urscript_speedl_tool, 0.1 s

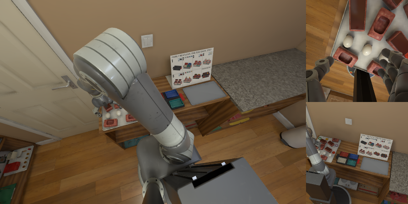R -311 659 366, 0 100 0, 79 0 62, 119, tips 0 -72 175, 30 70 178, 0 70 178, -30 71 178. Base. Camera 789, 0 84 55, 100 0 0

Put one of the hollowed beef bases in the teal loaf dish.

speedl(in_tool([0.016, 0.012, -0.060, 0.00, 0.00, 0.09]), a=5)
rq_move(64)
set_thumb([0.000, 0.037, -0.001])
set_index([0.000, -0.059, 0.000])
set_middle([0.000, -0.054, -0.001])
set_ring([0.000, -0.062, -0.002])
set_base([0.001, 0.000, -0.01])
